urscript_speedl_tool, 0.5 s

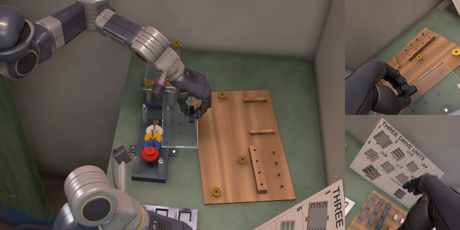R 4 861 395, 0 100 0, 100 0 -9, 96, tips 15 -12 123, 21 106 124, 4 106 125, -13 107 122, -28 104 102. L 63 1030 865, -4 100 1, -100 -4 6, 7, tips 16 -36 124, 23 -58 125, 6 -57 125, -10 -42 56, -22 -42 51. Base. Camera 1166, 1 77 64, 100 -1 0

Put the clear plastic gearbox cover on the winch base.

speedl(in_tool([0.000, 0.000, 0.000, 0.00, 0.00, 0.00]), a=5) # right
rq_move(0) # right
set_thumb([0.000, 0.000, 0.000]) # right
set_index([0.000, 0.000, 0.000]) # right
set_middle([0.000, 0.000, 0.000]) # right
set_ring([0.000, 0.000, 0.000]) # right
set_little([0.000, 0.000, 0.000]) # right
speedl(in_tool([0.062, 0.126, 0.010, -0.03, -0.01, 0.07]), a=5) # left
rq_move(255) # left
set_thumb([0.000, 0.000, 0.000]) # left
set_index([0.000, 0.000, 0.000]) # left
set_middle([0.000, 0.000, 0.000]) # left
set_ring([0.000, 0.000, 0.000]) # left
set_little([0.000, 0.000, 0.000]) # left
set_base([0.000, 0.000, 0.000])
